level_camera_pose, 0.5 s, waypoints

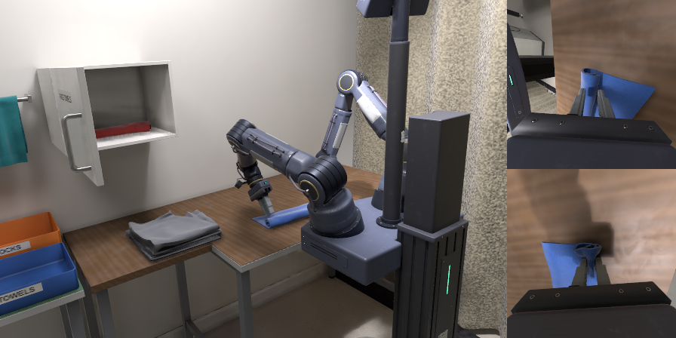R 242 641 1537, -11 98 16, 56 19 -80, 15. L 29 613 1454, 35 81 -48, -48 59 65, 22. Base. Camera 665, -2 28 96, 100 6 0
R561660634489598516556519420015 L507653613535581452452559565022 B500500500

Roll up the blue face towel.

R561661634489598516556519420012 L509649611518596477444529577035
